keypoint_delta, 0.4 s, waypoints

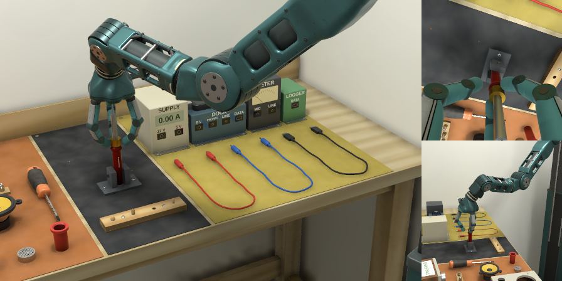R -209 638 1307, 0 100 0, 23 0 -97, 29, tips 0 -23 152, 20 12 153, -19 11 152. Base. Camera 749, -1 44 90, 100 2 0

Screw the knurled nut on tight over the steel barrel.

R502499492499501505501501496t500500500i500500500m499501501 B500500500
